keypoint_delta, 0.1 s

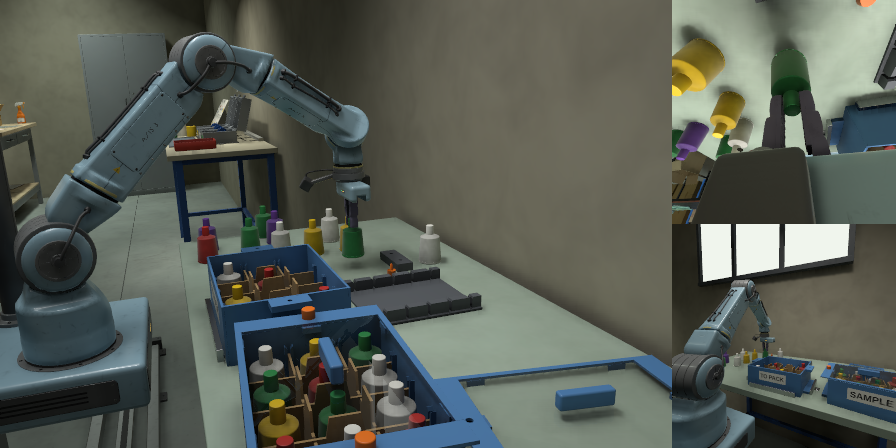R 19 297 1190, 1 100 0, 30 -1 -95, 15. Base. Camera 401, -1 25 97, 100 4 0

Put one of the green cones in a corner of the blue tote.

R483464471503500486494500514 B500500500
